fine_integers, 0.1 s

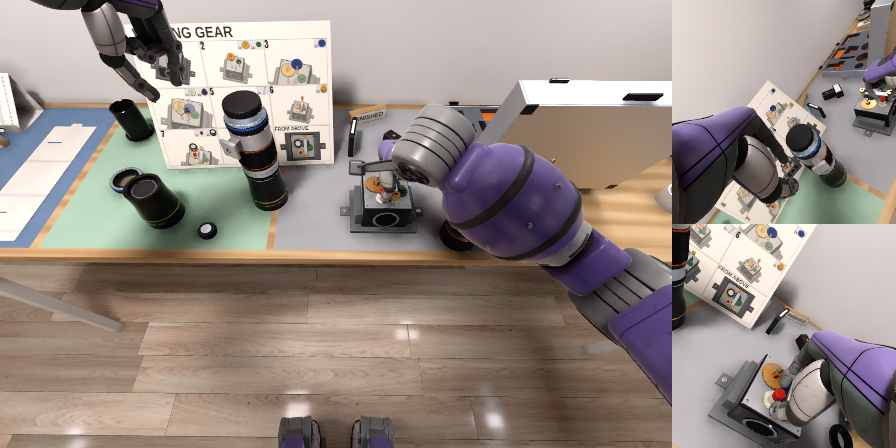R 484 -92 112, 0 0 -100, 100 -1 0, 11, tips 15 28 125, 15 66 126, 6 43 71, -10 40 64. L 481 220 323, 0 0 -100, -87 50 0, 11, tips 15 -28 124, 15 -65 126, 6 -44 74, -10 -40 66. Base. Head 0 57. Camera 138 0 524, 54 0 -84, 0 -100 0
48432,-9220,11249,-22317,-22063,-8,1142,1513,2811,12462,1492,6557,12562,619,4349,7145,-985,4034,6410,48068,21993,32323,-15715,27162,-30,1107,1508,-2846,12408,1501,-6531,12554,630,-4375,7397,-988,-4022,6561,0,0,0,5,9964

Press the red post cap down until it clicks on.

48432,-9220,11449,-22317,-22065,-11,1151,1498,2766,12457,1469,6519,12553,616,4357,7331,-988,4011,6554,48069,21993,32322,-15715,27162,-30,1164,1517,-2775,12411,1479,-6540,12547,617,-4393,7367,-989,-4043,6538,11,24,0,16,9958
